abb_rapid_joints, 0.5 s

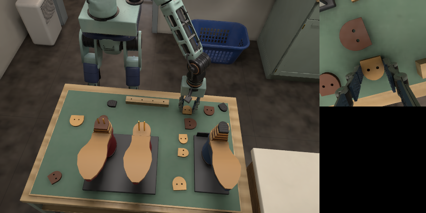R joints -45 57 6 83 -8 41 56, 409 432 34, 0 0 -100, -3 -100 0, 44. Torso joints 412. Base. Camera 1050 302 932, -58 0 -82, -6 100 5
MoveAbsJ [-44.8,56.8,6.1,82.6,-8.0,41.0,55.7], vmax, fine, tool0;
g_MoveTo 44.0;
Set_torso [412.2];
Set_base [0.0,0.0,0.0];

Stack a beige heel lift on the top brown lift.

MoveAbsJ [-42.2,51.4,6.8,84.9,-7.5,44.1,53.2], vmax, fine, tool0;
g_MoveTo 32.7;
Set_base [0.1,0.0,0.0];
